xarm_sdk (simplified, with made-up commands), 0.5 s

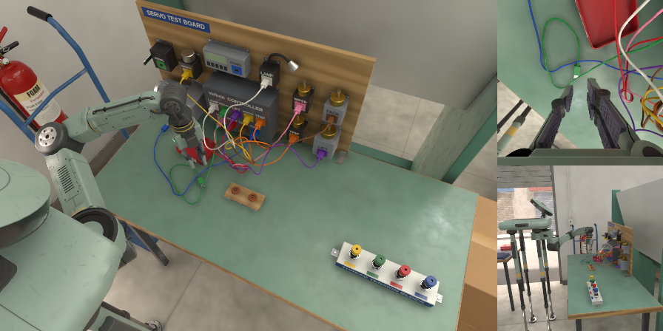R 601 -8 125, -8 -12 -99, 87 -50 0, 24. Base. Camera 143 -494 1008, 48 30 -83, 45 -89 -6
arm.set_servo_cartesian([601.2, -8.4, 125.0, -179.7, 8.2, 60.0])
arm.set_gripper_position(170)
base.move(0.0, 0.0, 0.0)

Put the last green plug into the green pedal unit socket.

arm.set_servo_cartesian([607.0, 11.4, 66.2, -179.7, 7.9, 42.9])
